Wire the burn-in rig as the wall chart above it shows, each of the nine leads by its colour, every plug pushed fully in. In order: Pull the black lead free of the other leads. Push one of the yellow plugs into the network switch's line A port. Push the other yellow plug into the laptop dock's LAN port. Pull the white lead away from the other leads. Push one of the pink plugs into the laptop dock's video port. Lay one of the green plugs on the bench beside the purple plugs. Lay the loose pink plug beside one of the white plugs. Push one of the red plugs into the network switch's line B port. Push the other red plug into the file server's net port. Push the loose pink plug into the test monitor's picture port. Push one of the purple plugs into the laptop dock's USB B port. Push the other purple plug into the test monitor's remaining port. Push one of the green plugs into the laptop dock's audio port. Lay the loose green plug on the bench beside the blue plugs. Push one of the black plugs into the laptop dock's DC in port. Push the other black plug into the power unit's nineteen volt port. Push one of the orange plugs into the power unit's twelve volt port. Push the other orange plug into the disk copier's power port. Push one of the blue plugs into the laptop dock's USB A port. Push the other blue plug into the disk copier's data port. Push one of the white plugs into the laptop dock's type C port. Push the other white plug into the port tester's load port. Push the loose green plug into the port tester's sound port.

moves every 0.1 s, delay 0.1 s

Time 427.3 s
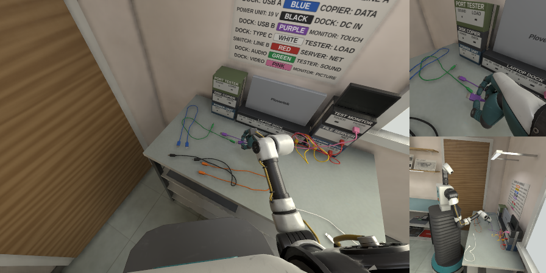C552 R547658362451587511521500598005t518533607i519560609m507545563r490542556l478542551e563632254 E494551

R508500502500504500500
hold
hold
hold
B503504496
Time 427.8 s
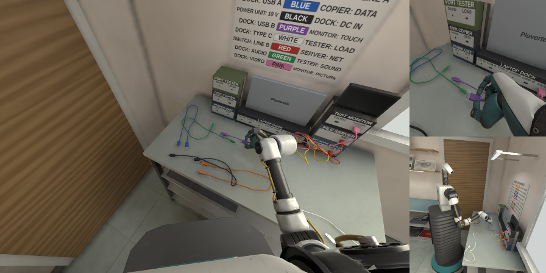C552 R550659363451586513526500597005t518533607i519560609m507545563r490542556l478542551e566632254 E494551

Rt503520488r500501500 B510515485
B519528471
B526538462
R494499503 B528541459
